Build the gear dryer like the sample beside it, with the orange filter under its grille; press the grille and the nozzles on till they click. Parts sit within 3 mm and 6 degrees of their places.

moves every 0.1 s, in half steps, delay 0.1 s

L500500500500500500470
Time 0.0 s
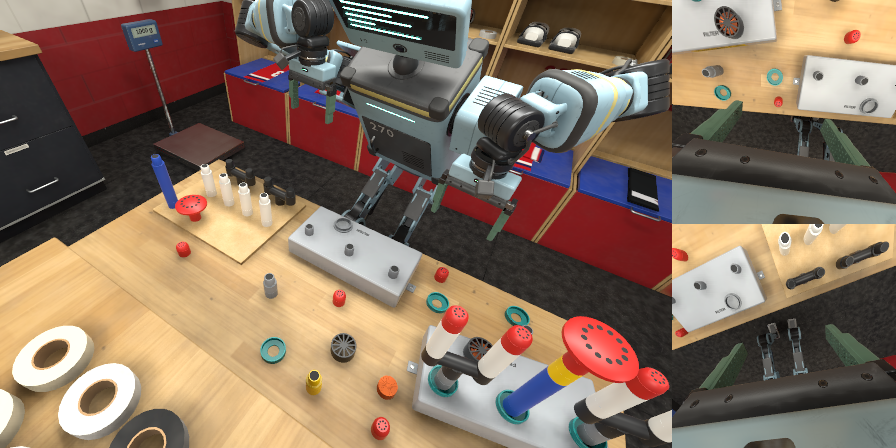C544 R490597450500600500422500563110e446560511 L571610366500600501422500562110e641551398

L510512497
L528530494500498500500
L550552490500496500500
L565568487500496500500
L571576485500496500500
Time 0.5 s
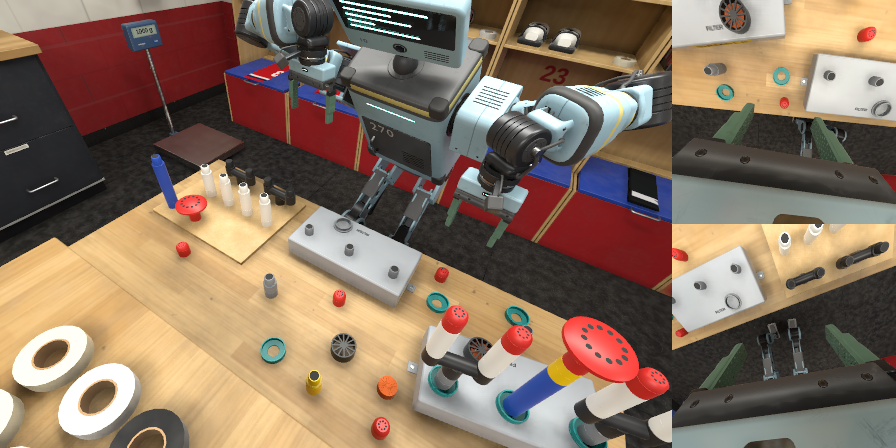C544 R490597450500600500422500563110e446560511 L579619365500600501421500561080e647555398

L571576485500496500500
L570576483500494500500
L571580482499494498500
L573580481499496498500
L573578481500496500500
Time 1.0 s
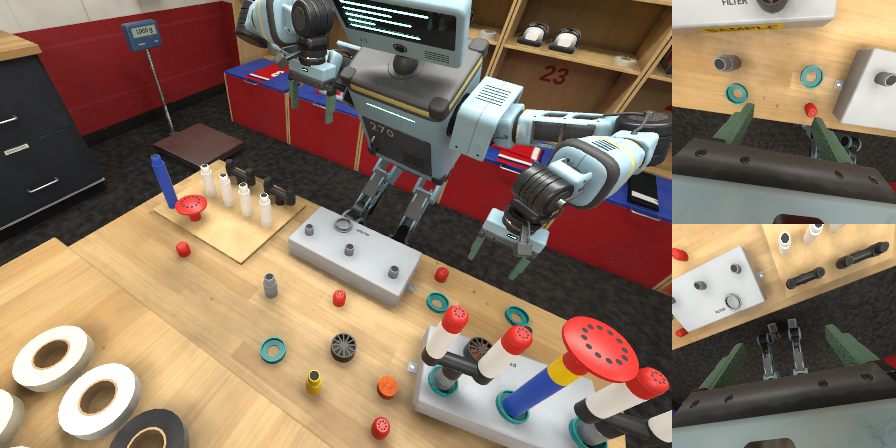C544 R490597450500600500422500563110e446560511 L598640361500600501418500558080e663573398

L558564484500496500500
L536546491e524578512
L522530493e506490508
L524526495499498498500e500440510
L528524494e501448512
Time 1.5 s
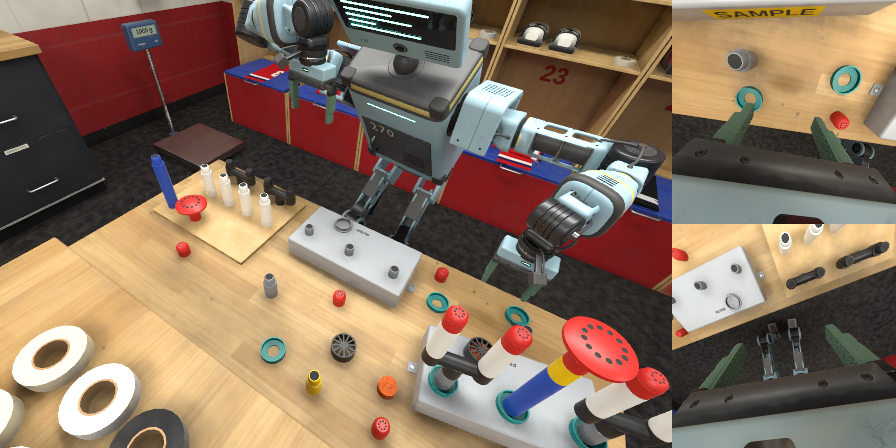C544 R490597450500600500422500563110e446560511 L610654357500600501417500556080e672592402

L527526493500498500500e500472507
L542544489500496500500
L559562486500496500500
L559562486500496500500
L549550489
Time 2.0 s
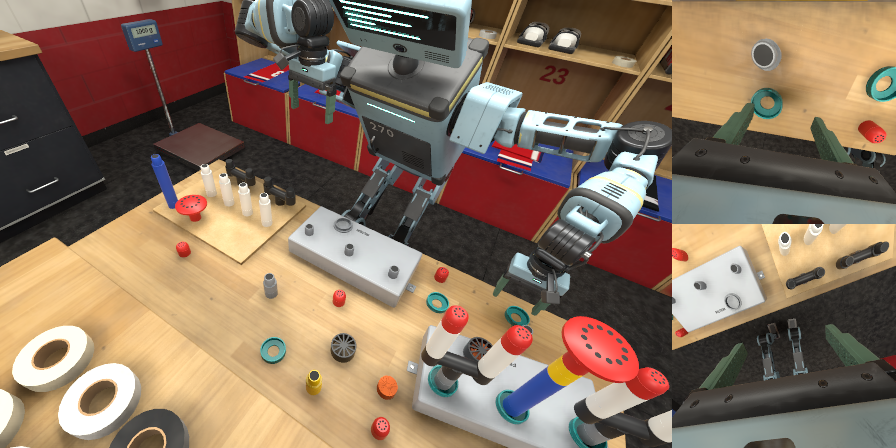C544 R490597450500600500422500563110e446560511 L622666355500600501416500554080e673583404

L531532492500498500500
L515514496
L504504499
hold
hold
L500518503
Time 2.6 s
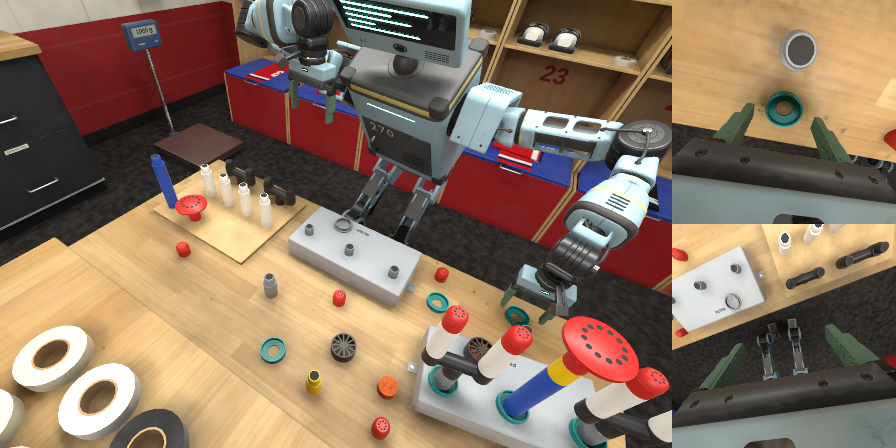C544 R490597450500600500422500563110e446560511 L627672353500600501415500552080e673582405

L500534503
L500534500
L500522500499500498500
hold
hold
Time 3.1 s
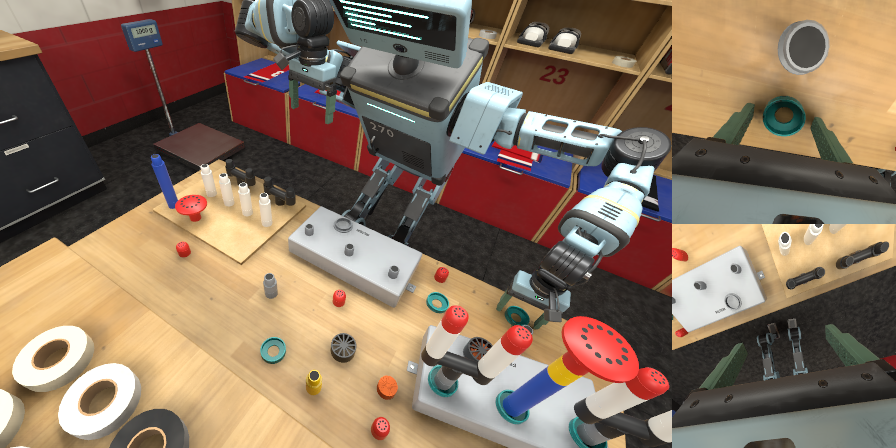C544 R490597450500600500422500563110e446560511 L627678354500600501415500552080e673586404

L500500500
hold
L500500500500500500469
L500500500
hold
hold
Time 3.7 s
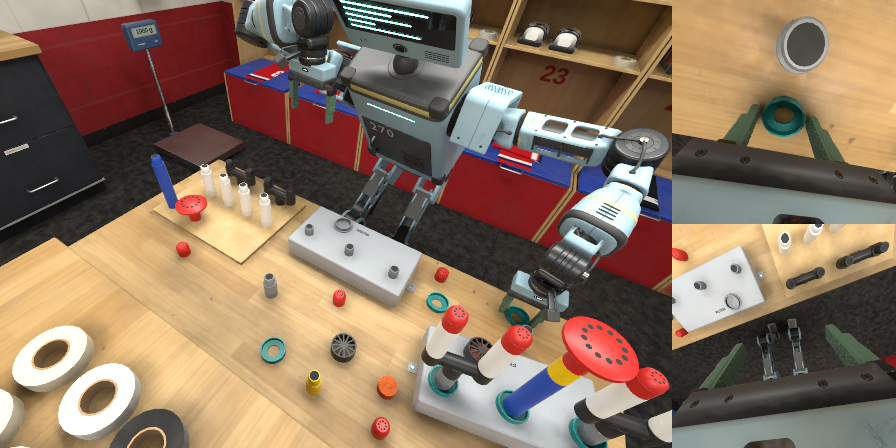C544 R490597450500600500422500563110e446560511 L627678354501600500415501552059e673587404

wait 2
L498498501500500500493
L488484501500500500504
L472470503
L442464509
L414462514
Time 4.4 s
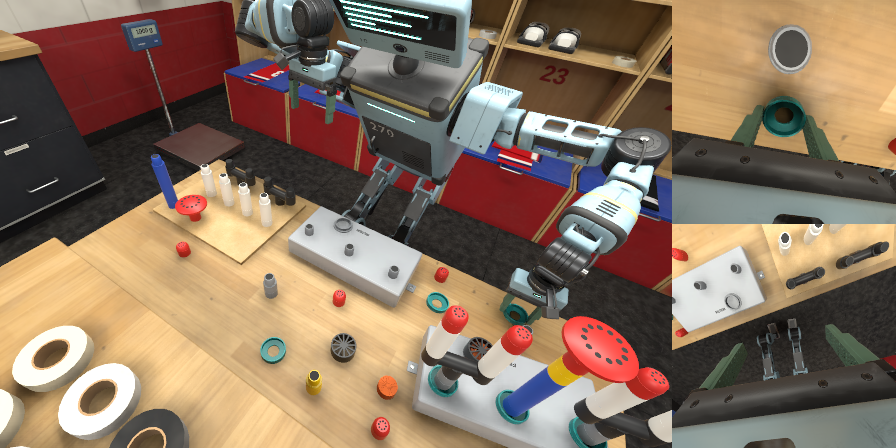C544 R490597450500600500422500563110e446560511 L625675354501600500415501552055e673586404

L405464516e488632481
L406466515501498502500
L401464514
L396464515
L390464517e404560452
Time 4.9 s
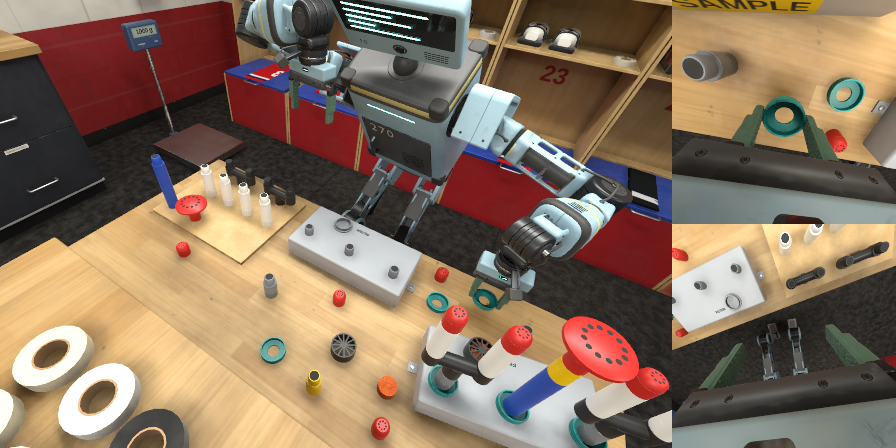C544 R490596450500600500422500563110e446561511 L600665358500600501415499552055e666618397

L392466518e409518451
L393466517e413496453
L394466519e412484456
L408470516e425476463
L425476513e443472473
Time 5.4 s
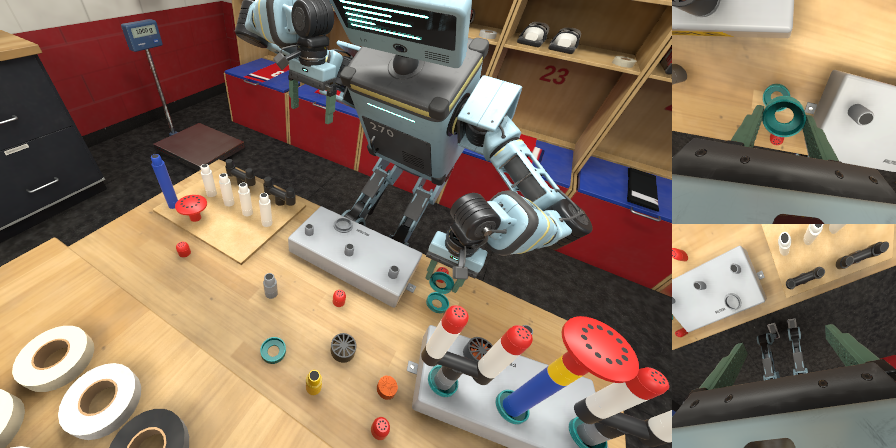C544 R490597450500600500422500563110e446560511 L571656363501600501415500553055e640624385

L454486509e465476483
L480492503e487484492
L494498499e498490497
Le502496499
hold
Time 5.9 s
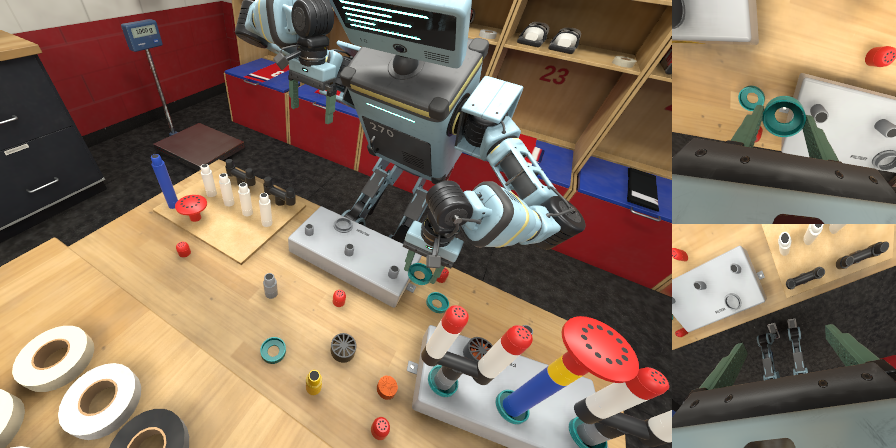C544 R490597450500600500422500563110e446560511 L560652365501600501415500553055e631619380

hold
hold
hold
L472504519e481494494
L446506535e462484489
L441508539e457486489
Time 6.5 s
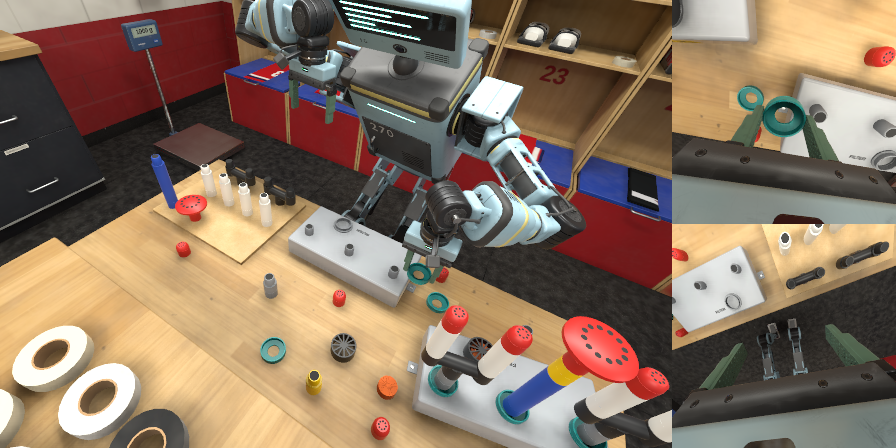C544 R490596450500600500422500563110e446560511 L558652366500600501415500552055e630618380

L453510530498502501500e462494493
L472514519
L486520508
L497534502
L498546501
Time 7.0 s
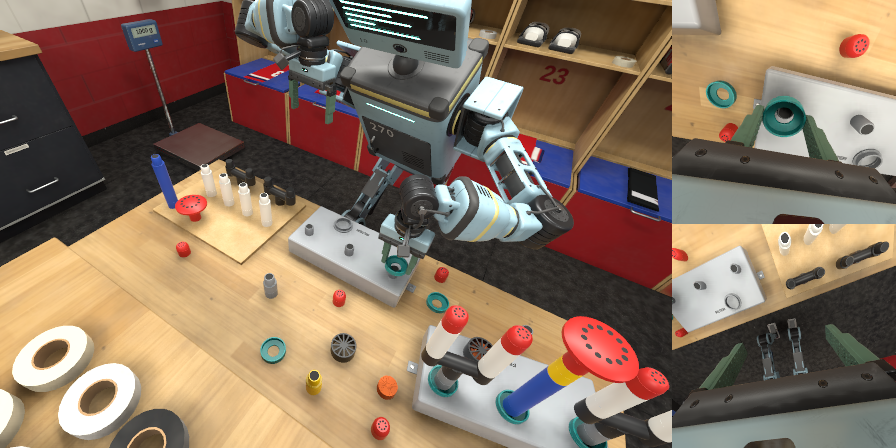C544 R490597450500600500422500563110e446560511 L547656373500600500415500553055e622617378

L500538500
L500522500
hold
hold
hold
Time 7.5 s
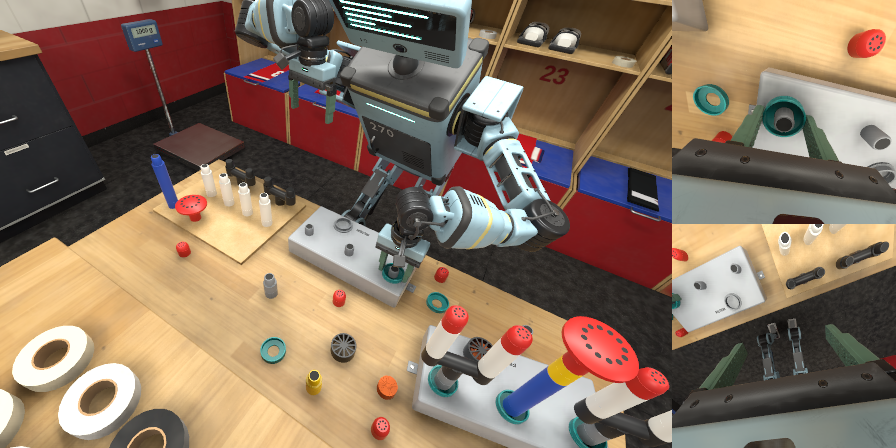C544 R490596450500600500422500563110e446560511 L547663373500600500415500553055e623620379

L500502500500500500517
L500500500
hold
L500492500501498502500
L494468499498494501500
L487444500497490502500e484474492
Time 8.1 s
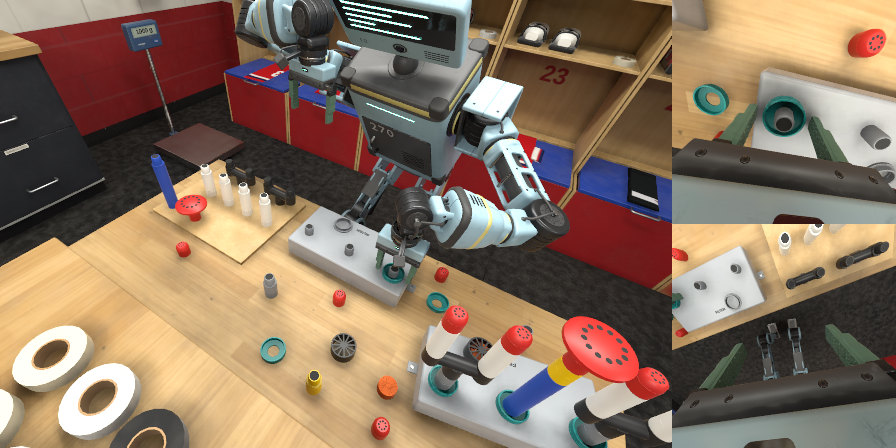C544 R490597450500600500422500563110e446560511 L547663373500600500415500553072e623620379

L469438505495486504500e472458489
L458444507494484502500e457460489
L466464505496488501500e468476494
L485486504
hold
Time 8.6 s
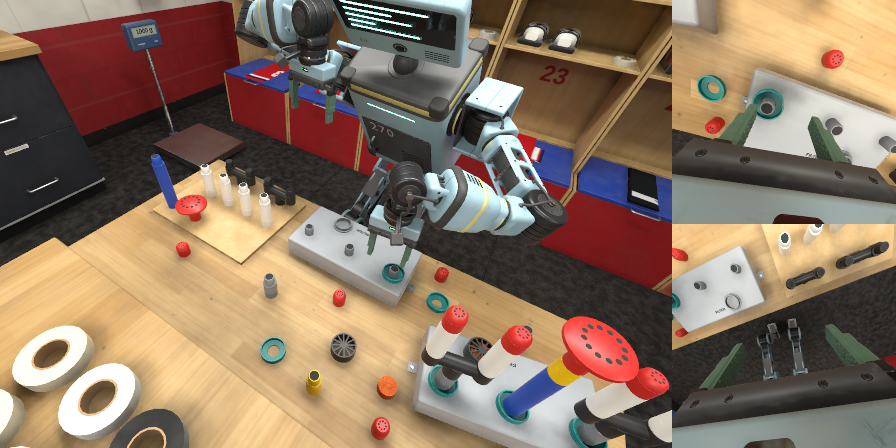C544 R490597450500600500422500563110e446560511 L539649374499600496410501543072e615612377

hold
hold
B501500501
B505499508
L499500498 B513496522
B523494539
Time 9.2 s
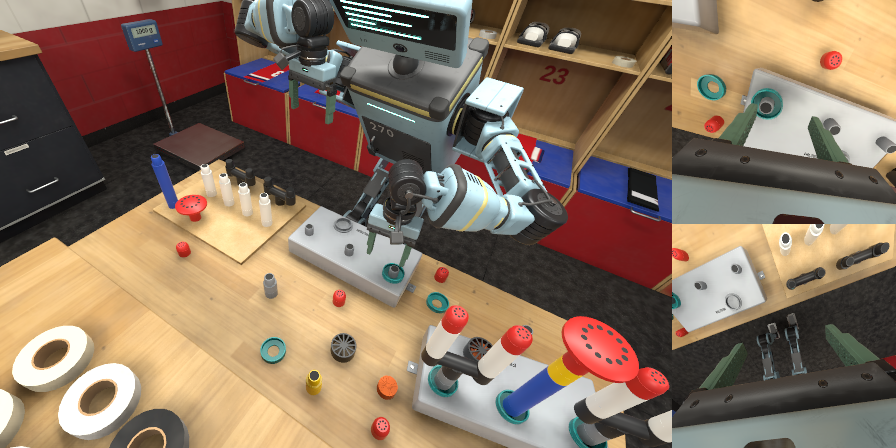C544 R490596449500600500422500562110e445560509 L540649373499600495409501542072e616612377

B532492552
B538491562
B541491568
B542491570
B541491569
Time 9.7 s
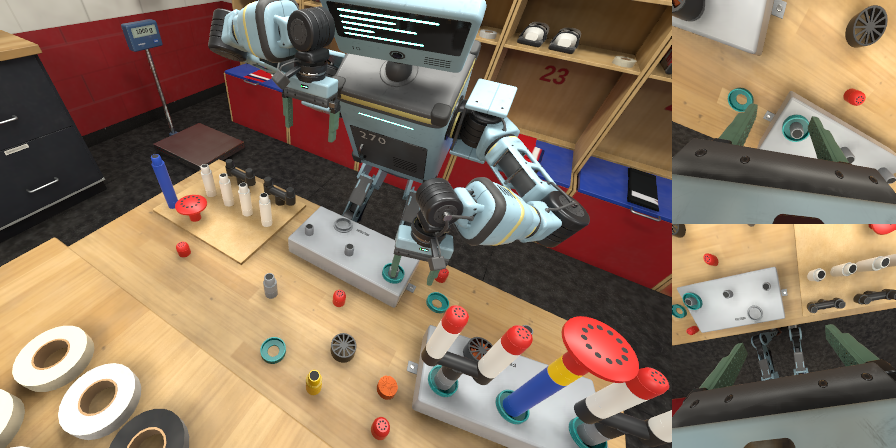C544 R491597422500600500411500546110e436560472 L555649357500600495403501523072e628612376

B538491563
B532492553
B524494540
B515497525
B505499510
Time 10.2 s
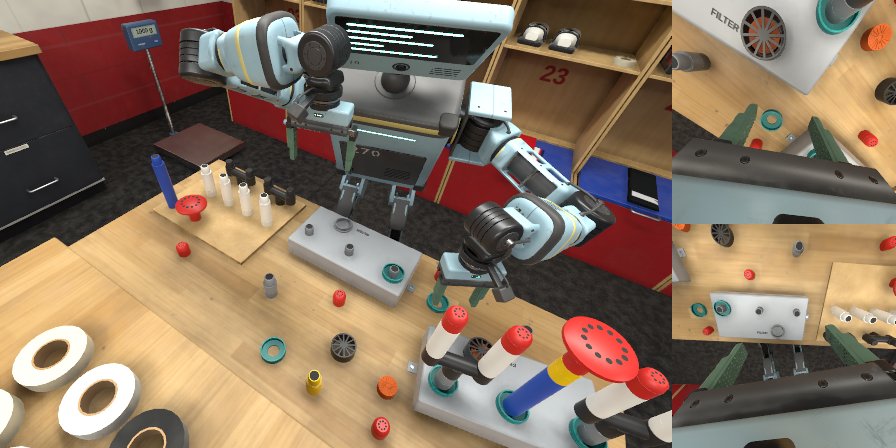C544 R498597393500600500403500525110e434560430 L574649343501600496400501501072e643612378

hold
hold
hold
hold
hold
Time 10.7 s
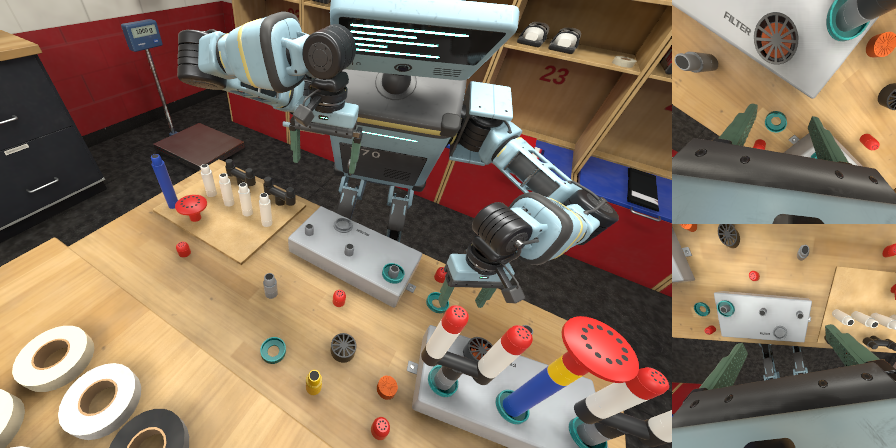C544 R500596391500600500403500524110e434560427 L577649343501600495400501500072e644612378

hold
L497502500500498500492
L480512493494488499500
L459522485490478500500
L446526481486470498500
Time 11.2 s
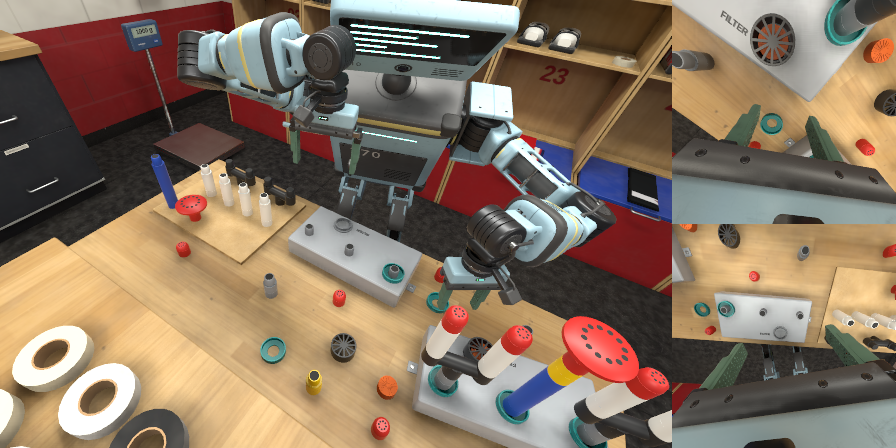C544 R500596391500600500403500524110e434560427 L574651342501600493400501494064e642613378

L441526474485466496500
L439522471485466496500
L440516470485466496500
L442512466485464496500
L444512462484466495500
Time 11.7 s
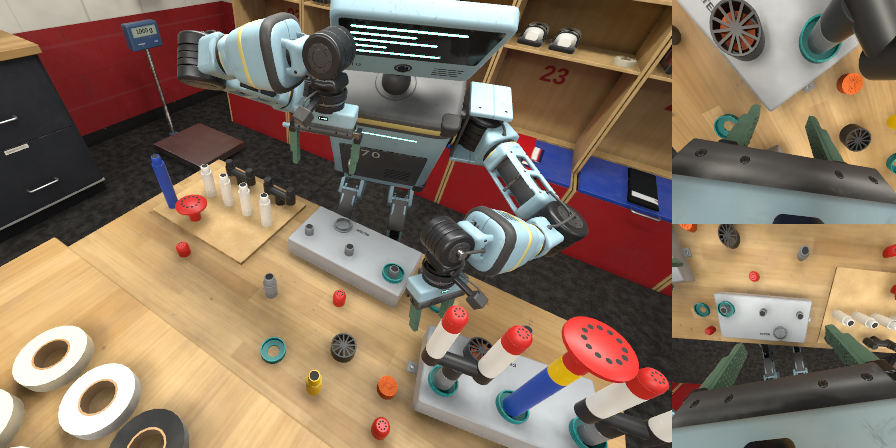C544 R500597391500600500403500524110e434560427 L558656335509598481407501463064e626616372

L446514458485466494500
L449516455487466492500
L455520453486466491500e412490496
L460524450487466490500
L467524445488466491500
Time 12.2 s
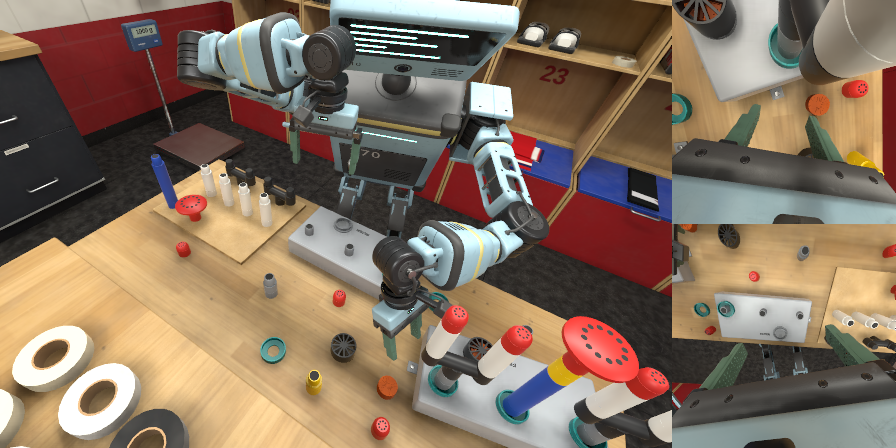C544 R500597391500600500403500524110e434560427 L544661323524593474424501435064e603615370

L473526447490468490500
L479526456491474492500
L485522464492478493500
L490518470494482492500
L494512479496488495500
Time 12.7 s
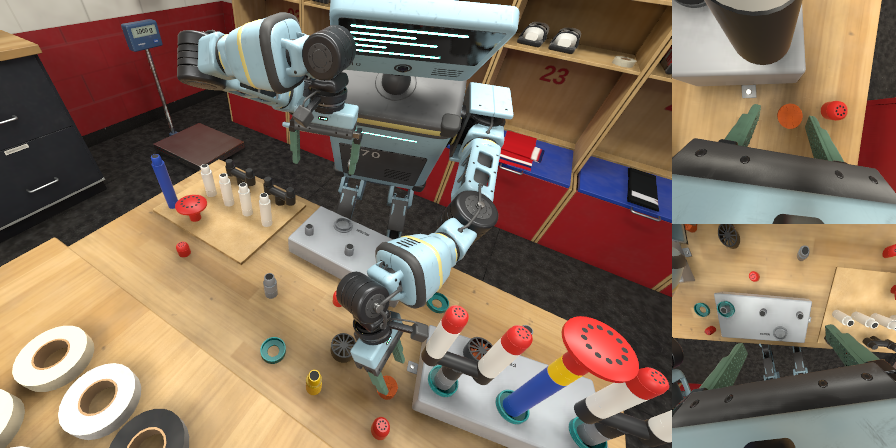C544 R500597391500600500403500524110e434560427 L539667311539589475444501417064e578614374

L497506490
hold
L500502497499500498500
hold
hold
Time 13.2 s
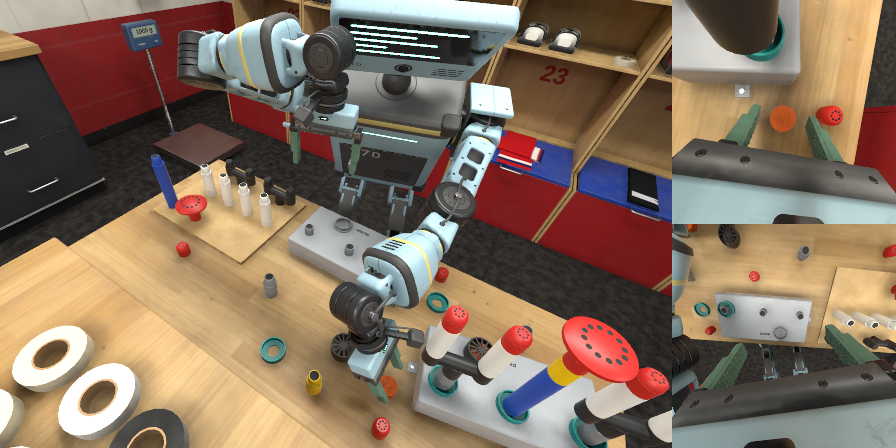C544 R500597391500600500403500524110e434560427 L538668308542587475447501415064e567612379

L503514498
L503528498
L502528499
L500518500498500501500
hold
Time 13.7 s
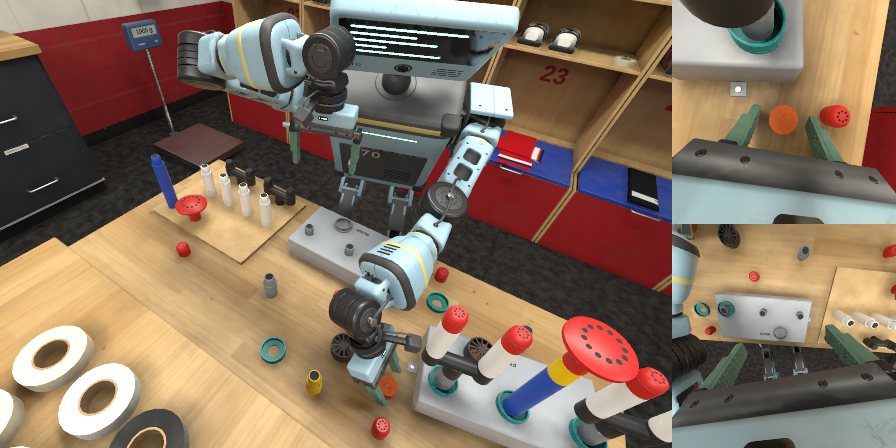C544 R500597391500600500403500524110e434560427 L538673308542587475447500415064e564614381

hold
hold
L498500501
R500500500500500500470 L498500501500500500469
L500502500
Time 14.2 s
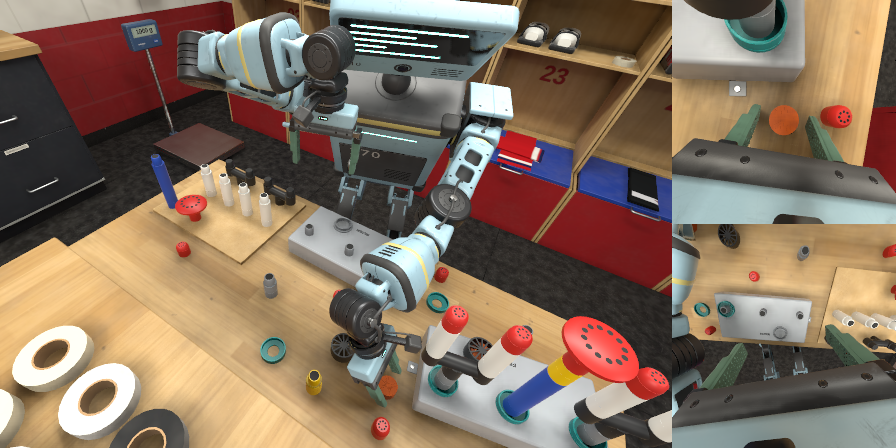C544 R500597391500600500403500524110e434560427 L538673308541587474447500415063e566614380

hold
L500500500
hold
hold
R499502498 L498498501500502500494
R489508486500504500500 L498488507500508500500
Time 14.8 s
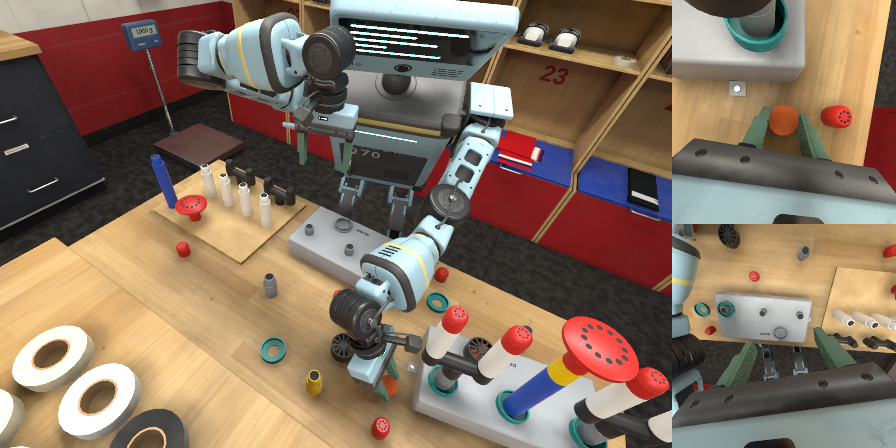C544 R500597391500600500403500524080e434560427 L539674308541587474447500415038e566614380

R479516471500510500500 L496478515500514500500
R470526460500514500500 L495474524501518502500
R464540452500518500500 L492476533503526500500
R458554444500520500500 L489478543502532499500e564500479
R459564441500522500500 L487480547500534500500e560498483
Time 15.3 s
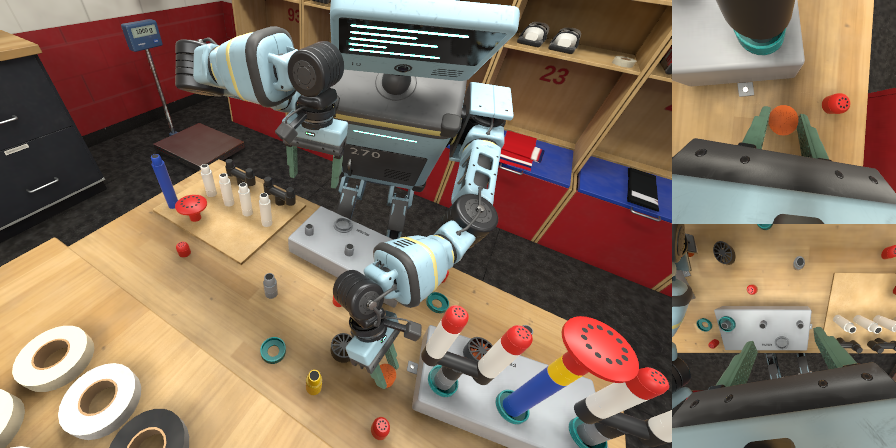C544 R494602383500600500406500533080e432565426 L537669313537588469435500424038e581616374

R460572440500524500500 L487478550500536500500e552498486
R465576439498524501500 L487480552502538499500e544496489
R467576439498524501500 L485480551502538499500
R472576439500524500500e507534480 L485480551500538500500
R475578439500524500500e513530478 L487480552500538500500
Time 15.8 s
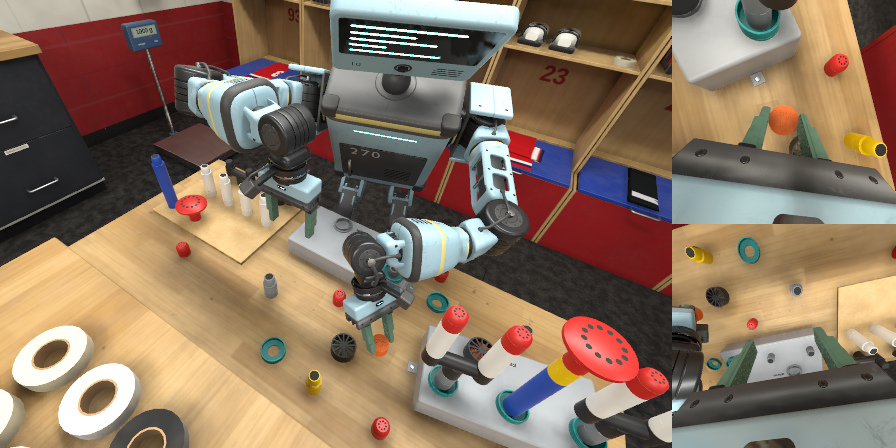C544 R484621366500600500415500553080e430575422 L534663327524588459413501450038e595615370

R479578438498524501500 L487480552502538499500
R483578438498524501500 L487482552502538499500
R485580436500524500500 L487482552500538500500
R491582437500524500500 L485482554500536500500
R493582438498524501500 L485482554500536500500
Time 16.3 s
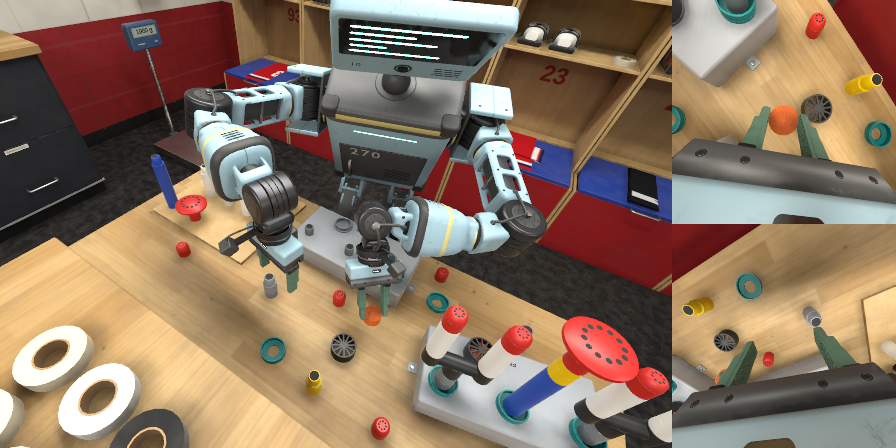C544 R478643350500600501429499571080e436585414 L530658341508588453401501484038e603614369

R495582439497524500500 L485482554500538500500
R496582438497524500500 L488484554502538499500e516486498
R497576442500522500500 L489484556502538499500
R500564453500518500500 L487486557500538500500
R502548466498514501500 L487486557500536500500
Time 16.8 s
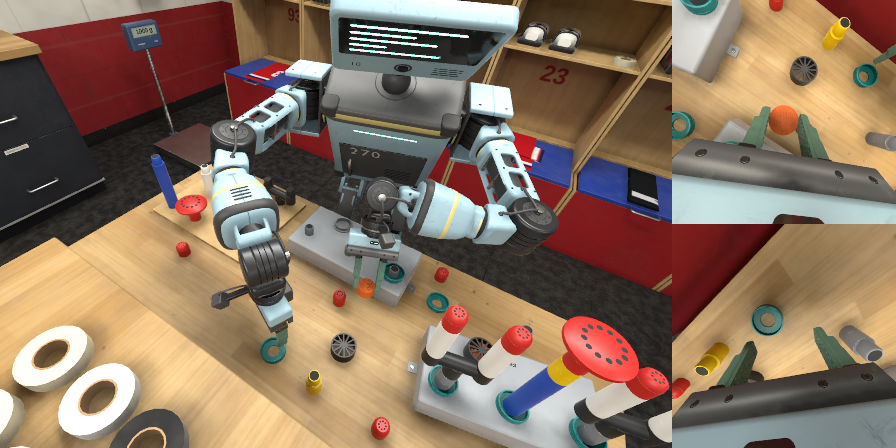C544 R476665333500600501446499584080e451599405 L526653356492588453402501519038e607612369

R503524480 L487486557502536499500
R501510492 L489486558502538499500
L489488558500538500500
L487490560501538502500e504490499
R499498498499502498500 L487492560501538502500
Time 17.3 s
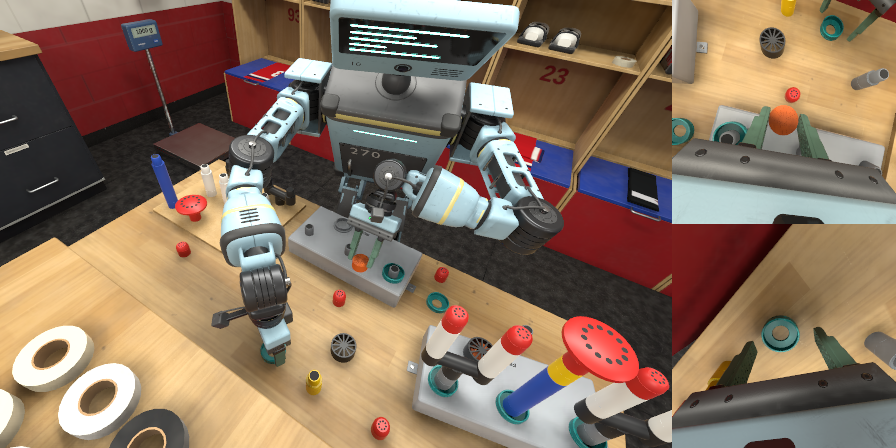C544 R477672328500600500452500588080e458604402 L523650372476588459415501552038e609611369

L490492560500538500500
R500500500500500500500 L488496561502538499500
L488498561502538499500
L488502561500538500500
L488504561500538500500
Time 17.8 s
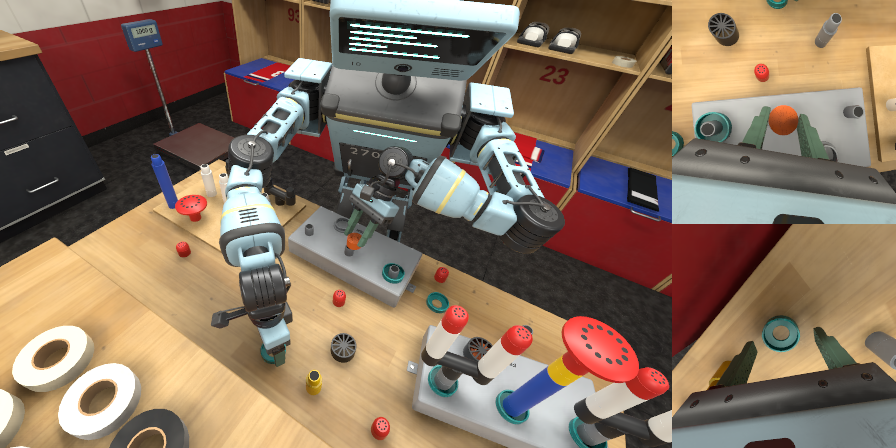C544 R477672328500600500452500588080e458604402 L520648388463588471438500579038e608610369

L488508561500536500500
L487512560500536500500e487504500
L487514557500536500500
L489514546500530500500
L493510528502518499500
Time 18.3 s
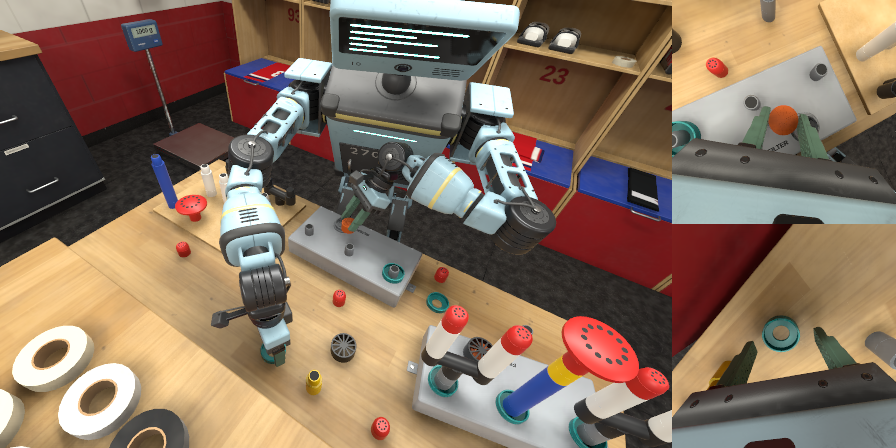C544 R477671328500600500452500588080e458604402 L517650405455588485469501595038e604612369

L497504512503508500500
L501502504
L501502502500500500500
L500500500
hold
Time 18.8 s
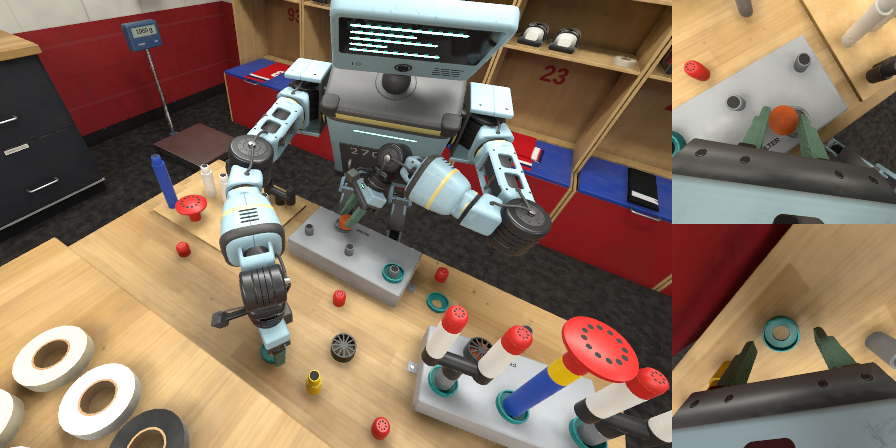C544 R477672328500600500452500588080e458604402 L516652409454588490477499597038e603613369

hold
R502516496 L497506522
R502530493 L493514540498502501500
R502530496 L492518533
R499520498 L496518515500500500500
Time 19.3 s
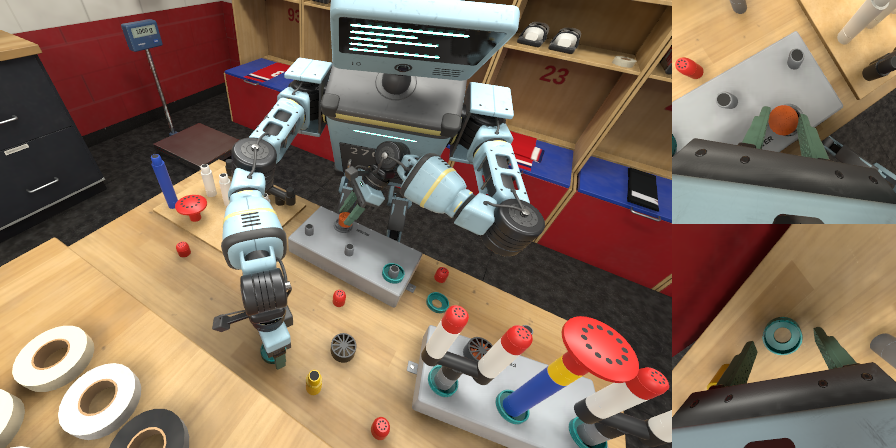C544 R477675327500600500452500588080e460606401 L515653413454588489478500597038e600615370

L499520506
L500522503
L500520500
L499516498
L500508500
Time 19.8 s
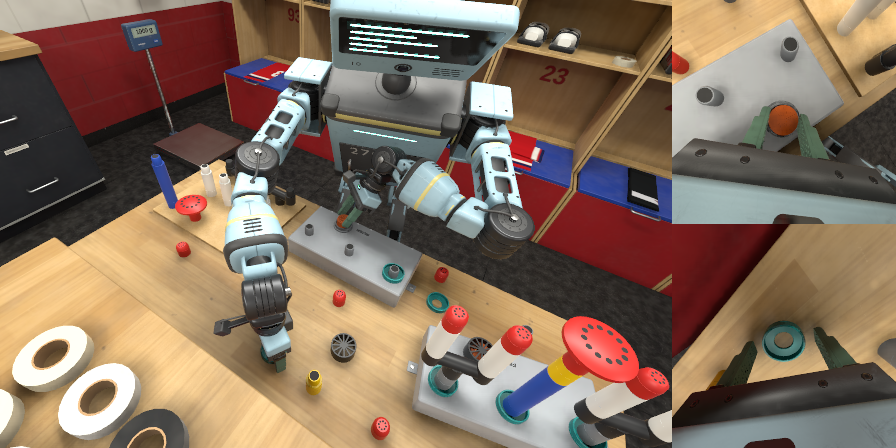C544 R477677327500600500452500588080e461608401 L515658415454588489478500597038e598618371

hold
hold
R502500499500500500469 L500504500500500500518
L500502500
L500500500
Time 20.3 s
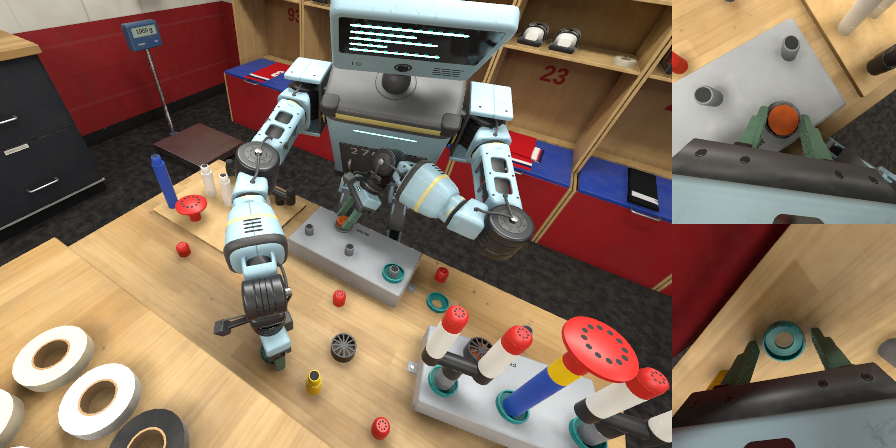C544 R477677327500600500452500588066e461608401 L515659415453588489478500597051e599619371

L502496499
L504484495500500497500
R500498503 L509474488
R503486510500500500494 L524472465502500493500e537466490
R506474521 L539476441502500489500
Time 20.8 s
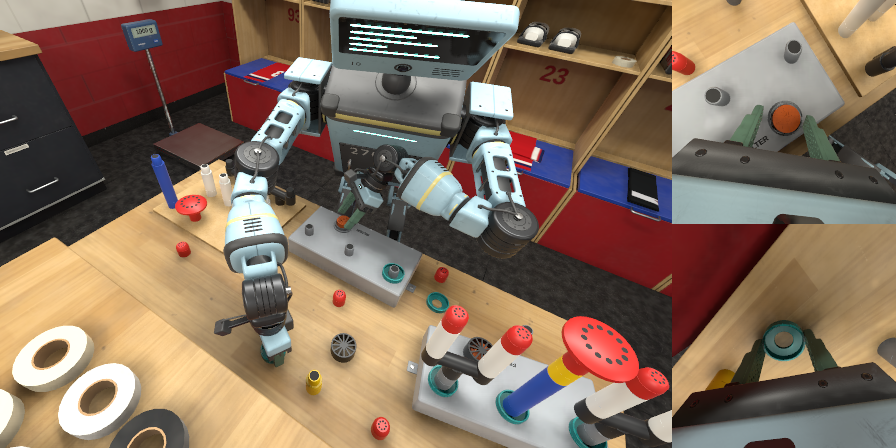C544 R477677327500600500452500588054e461607401 L516656413455589490478500597056e599617370

R510466540 L544482428503500488500
R515466561 L542488422503500488500
R519464576 L538492414504500485500
R523464585e433458537 L534496408504500485500
R524464592e440458537 L528504400504500485500
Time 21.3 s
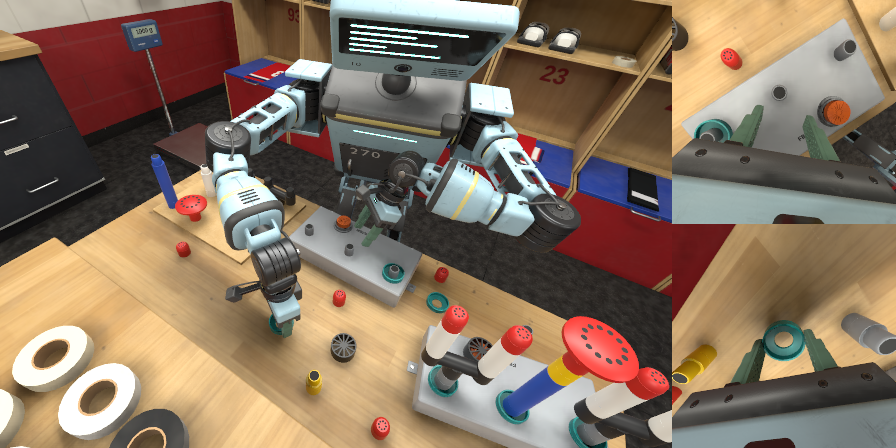C544 R481668342500600499452500588054e445599407 L527652392466594493478500597056e616609369

R524464592 L519508398504500485500
R522466593 L509514398502500483500
R521466592 L500518400501500484500e482490496
R519470593 L492524402502500486500e466494495
R516472595 L484526402504500485500e451498494
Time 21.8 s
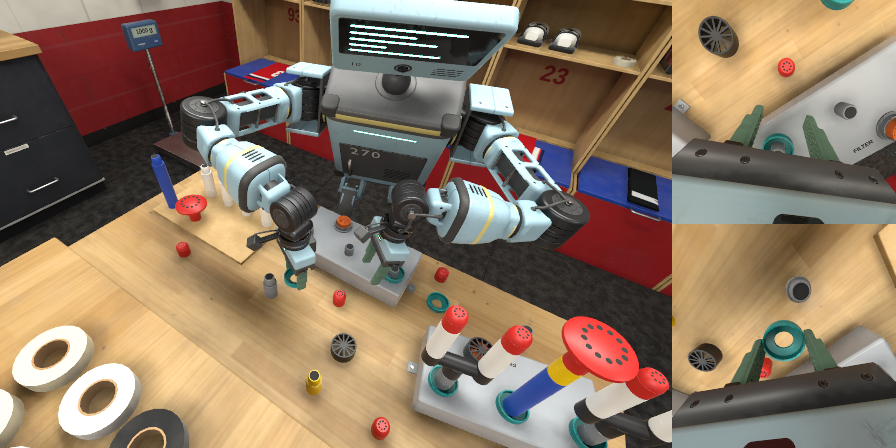C544 R487659367500600500452500588054e431590417 L530655364480598496478500597056e619607369

R514476596 L475530406504500485500e434502495
R513478598500500500500 L468532409501498484500e420502497
R512482580 L462532419502498486500e412504503
R511484559 L461530427500500487500e406504508
R508488541 L461530434500500487500e402506516
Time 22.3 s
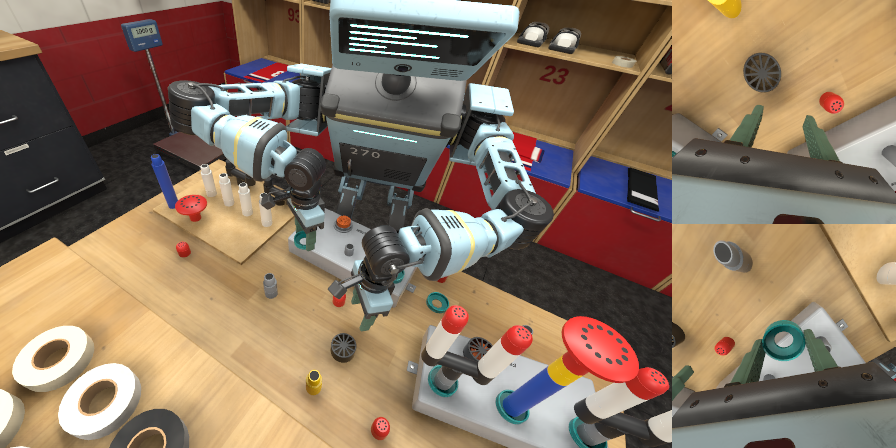C544 R490653391500600499452501588054e423585426 L522663340493600500477499597056e601607369

R505494524 L462528446500500490500e403504520
R503498510 L467520462500500493500
L480512480499500496500
L491506492
hold
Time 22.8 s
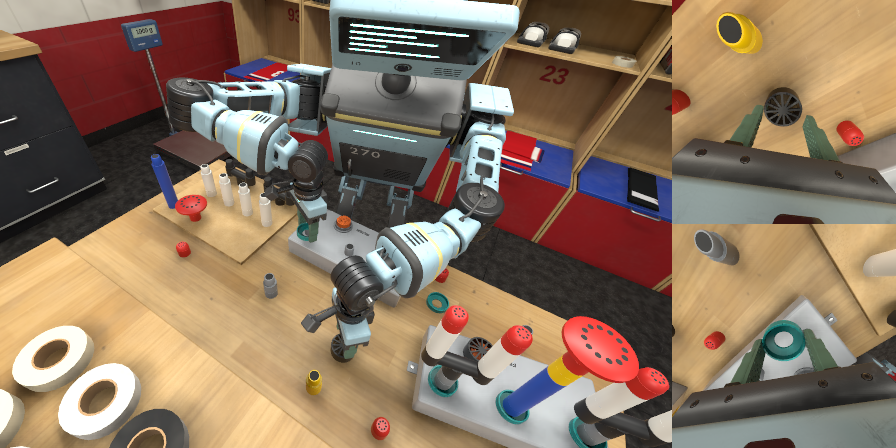C544 R491652396500600500452500588054e422584427 L515668329500600501477500597056e579608373

hold
hold
R502502523 L500502500499500498525
R503504545 L500504500
R501506549 L500504500
R501508539 L500508500
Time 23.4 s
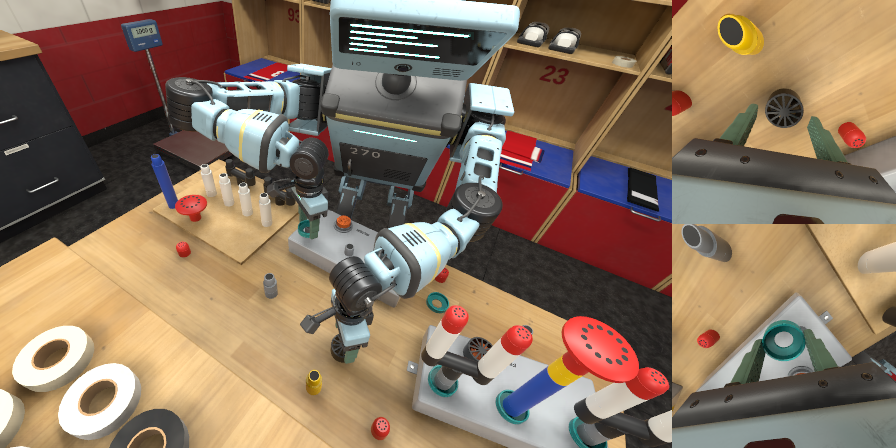C544 R492652401500600500452500588054e421584429 L515669329501600500477500597078e578608374

R502512526 L500522500
R501518512e502502499 L500536500
R501534504 L500534500
R500546500 L500522500
R499538498 L500510500
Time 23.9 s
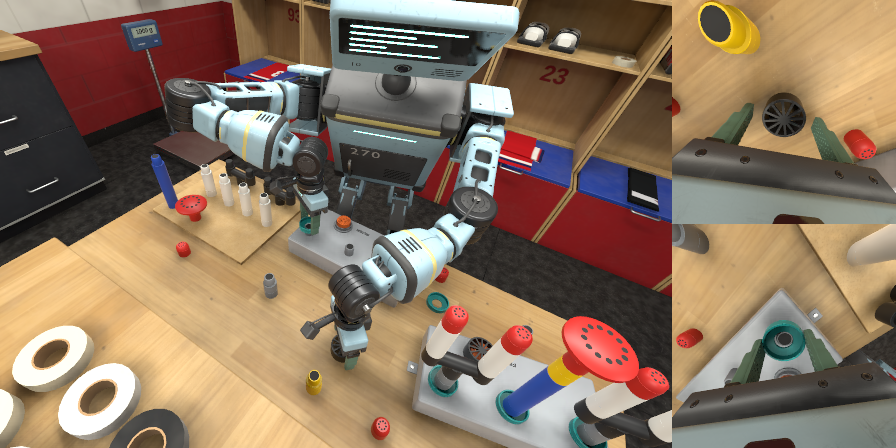C544 R492657407500600500452500588054e420586429 L515675329501600500477501597081e577611374

R500522500
R500508500 L500500500
hold
hold
R500500500500500500518 L500500500500500500460
L500500500500500500460
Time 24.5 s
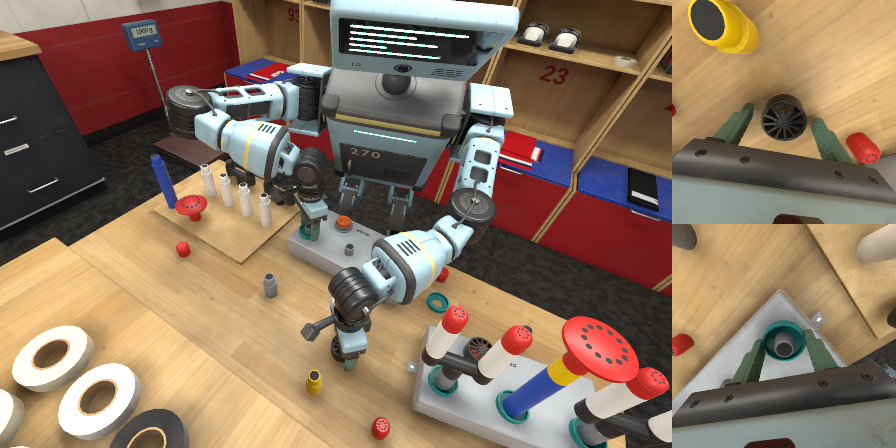C544 R492662407500600500452500588054e420589429 L515676329501600500477501597081e577612374

R500498500 L500500500500500500460
R499496498 L500500500500500500460
R497484492 L500500500500500500490
R491472484 L501496502500500500490
R476466461 L503480510500500500490
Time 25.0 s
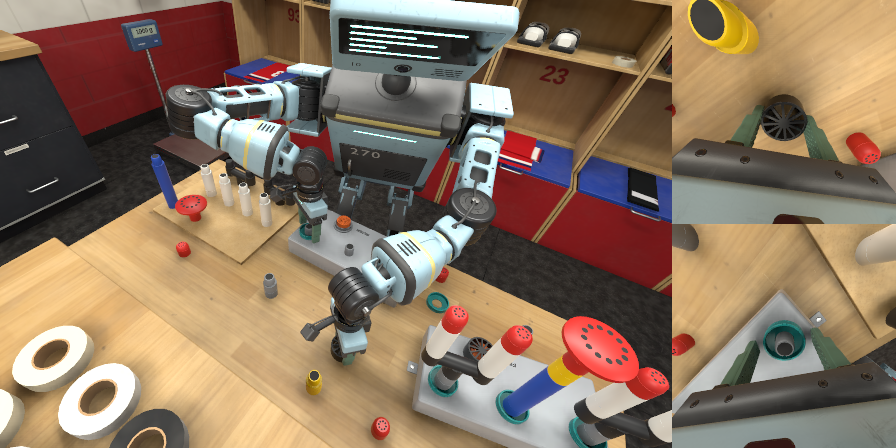C544 R492661406500600500452500588072e420589429 L515676329501600500477501597055e577612374

R461468434 L508464524
R456470421 L516454548
R455474416500498500500e503486500 L523448568e569472479
R460476410e512486489 L526446583e567470483
R466478403e522492476 L525448594e559476489
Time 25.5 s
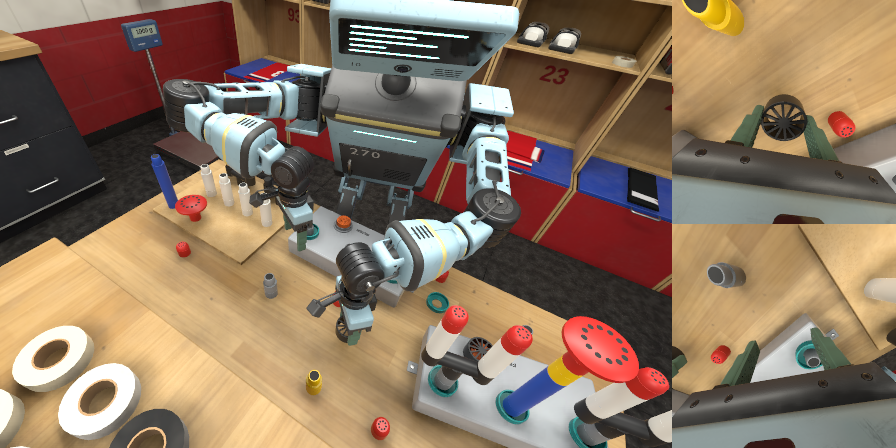C544 R482653389500600500452500588072e418586431 L518667339501600499477501597055e588608370

R473484413e524498472 L518450598e547478493
R480488430500498500500e522496476 L514454602
R488492457e514500485 L506460605
R493494480 L498466608
R498498494 L488474608
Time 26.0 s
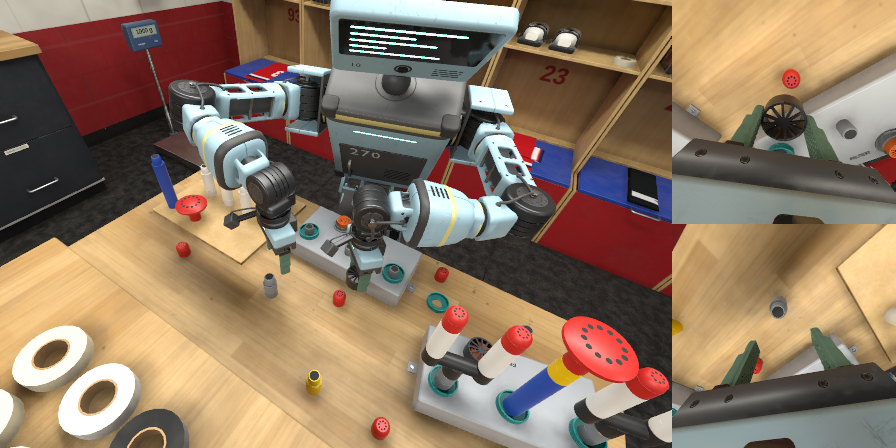C544 R476648369501600501451500587072e424585425 L523654365501600499477501597055e599602368

L480484610
L471492609
L466498605e444496509
L467502589e444496512
L471504571e450500513
